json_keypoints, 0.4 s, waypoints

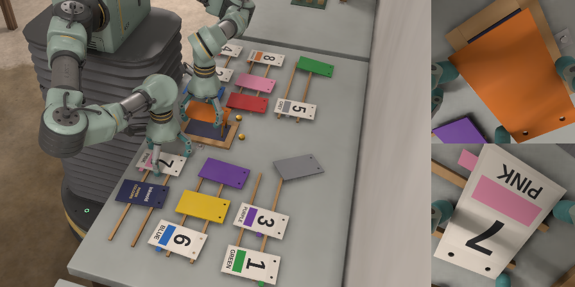R 313 -291 17, 0 1 -100, -3 100 1, 105, tips 0 -61 147, 52 30 147, -52 30 147. L 381 -149 79, 0 -1 -100, 0 100 -1, 97, tips 0 62 146, 46 -28 147, -45 -27 147. Base. Camera 717 -1149 968, -21 69 -69, 95 30 2
{"right": {"points": [312.9, -292.0, 137.1, 315.0, -353.7, 16.7, 311.8, -228.7, 17.5], "thumb": [0.0, -60.7, 146.9], "index": [52.4, 30.3, 146.8], "middle": [-52.2, 30.2, 146.8]}, "left": {"points": [381.8, -148.3, 199.4, 381.2, -90.8, 79.1, 381.3, -207.4, 79.8], "thumb": [0.0, 62.2, 146.4], "index": [46.4, -27.8, 146.7], "middle": [-45.2, -26.8, 146.7]}, "base": [0.0, 0.0, 0.000]}

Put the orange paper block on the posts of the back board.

{"right": {"points": [312.6, -292.4, 135.2, 314.8, -346.7, 14.8, 311.9, -236.2, 15.6], "thumb": [0.0, -60.6, 147.9], "index": [42.8, 25.1, 146.7], "middle": [-42.7, 25.2, 146.7]}, "left": {"points": [381.7, -148.3, 188.4, 381.5, -92.3, 68.0, 381.5, -206.1, 68.8], "thumb": [0.0, 59.3, 146.6], "index": [45.8, -26.3, 146.7], "middle": [-45.4, -25.0, 146.7]}, "base": [0.0, 0.1, 0.000]}
